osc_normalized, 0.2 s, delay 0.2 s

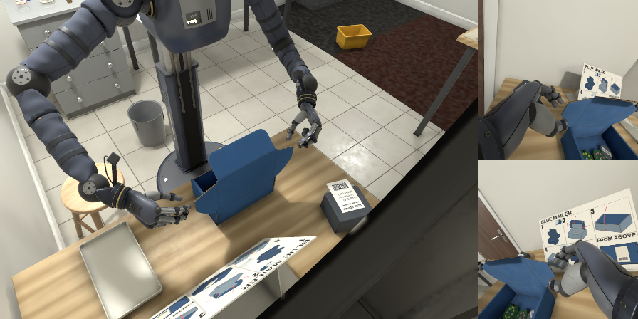R 555 -344 967, 17 87 -47, 98 -9 17, 32, tips 15 23 124, 24 70 126, 6 70 125, -10 41 66, -21 39 59. L 556 68 967, 17 -87 -47, -98 -10 -17, 32, tips 15 -23 124, 24 -70 125, 6 -70 125, -10 -40 66, -21 -39 59. Base. Camera 991 -485 1665, -52 39 -76, 59 81 1

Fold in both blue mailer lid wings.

[0.019, -0.005, -0.002, 0.008, 0.045, 0.011, 0.34, 0.000, 0.000, 0.000, 0.000, 0.000, 0.000, 0.000, 0.000, 0.000, 0.000, 0.000, 0.000, 0.000, 0.000, 0.000, 0.019, 0.003, -0.004, -0.015, 0.039, -0.012, 0.34, 0.000, 0.000, 0.000, 0.000, 0.000, 0.000, 0.000, 0.000, 0.000, 0.000, 0.000, 0.000, 0.000, 0.000, 0.000, 0.000, 0.000, 0.000]
